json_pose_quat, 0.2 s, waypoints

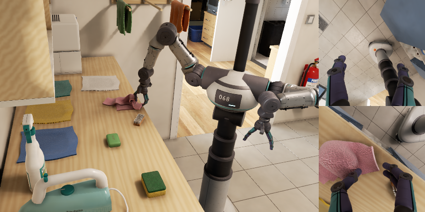R 91 -443 49, -1 -17 -99, 8 98 -17, 36, tips 0 -23 96, 8 23 97, -8 24 97. L 276 170 130, 0 0 -100, 0 -100 0, 83, tips 0 50 96, 8 -49 97, -8 -49 97. Camera 1260 206 740, -80 -37 -47, -45 89 6
{"right": {"position": [0.091, -0.443, 0.049], "rotation": [0.003, -0.043, -0.995, 0.086], "gripper": 0.036, "thumb": [0.000, -0.023, 0.096], "index": [0.008, 0.023, 0.097], "middle": [-0.008, 0.024, 0.097]}, "left": {"position": [0.276, 0.170, 0.130], "rotation": [0.000, -1.000, 0.000, 0.000], "gripper": 0.083, "thumb": [0.000, 0.050, 0.096], "index": [0.008, -0.049, 0.097], "middle": [-0.008, -0.049, 0.097]}}

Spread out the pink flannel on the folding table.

{"right": {"position": [0.090, -0.448, 0.035], "rotation": [0.004, -0.042, -0.994, 0.101], "gripper": 0.029, "thumb": [0.000, -0.017, 0.095], "index": [0.008, 0.018, 0.096], "middle": [-0.008, 0.019, 0.096]}}
